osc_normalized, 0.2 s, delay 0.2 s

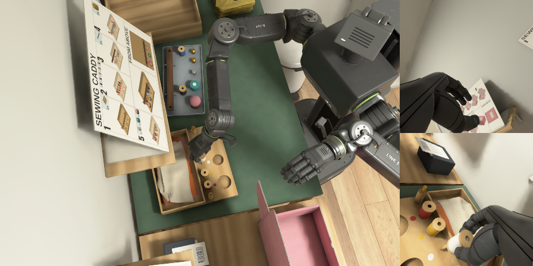R 611 -21 107, 0 0 -100, 99 13 0, 20, tips 12 23 104, 20 55 105, 6 55 105, -9 36 47, -18 35 42. L 492 242 490, 84 4 -54, -54 -3 -84, 26, tips 13 -20 104, 18 -59 105, 4 -59 105, -11 -60 102, -23 -61 92. Base. Camera 776 379 1458, -14 -33 -93, -87 49 -4

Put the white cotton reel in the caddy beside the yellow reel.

[0.000, 0.000, 0.000, 0.000, 0.000, 0.000, 0.88, 0.000, 0.000, 0.000, 0.000, 0.000, 0.000, 0.000, 0.000, 0.000, 0.000, 0.000, 0.000, 0.000, 0.000, 0.000, 0.000, 0.000, 0.000, 0.000, 0.000, 0.000, 0.36, 0.000, 0.000, 0.000, 0.000, 0.000, 0.000, 0.000, 0.000, 0.000, 0.000, 0.000, 0.000, 0.000, 0.000, 0.000, 0.000, 0.000, 0.000]
